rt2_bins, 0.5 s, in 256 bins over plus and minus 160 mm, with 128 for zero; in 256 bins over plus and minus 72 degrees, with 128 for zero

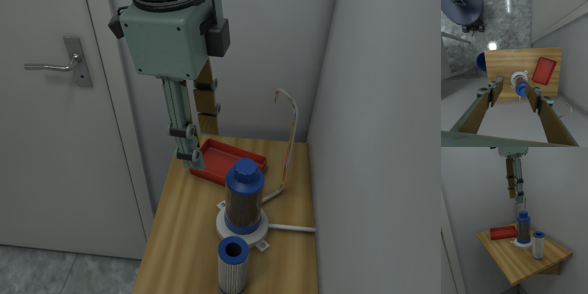R 725 524 300, 9 7 -99, 18 98 8, 68. Camera 812 83 711, -9 72 -69, 99 12 0

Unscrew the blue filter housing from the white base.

0 151 144 115 128 136 60 157
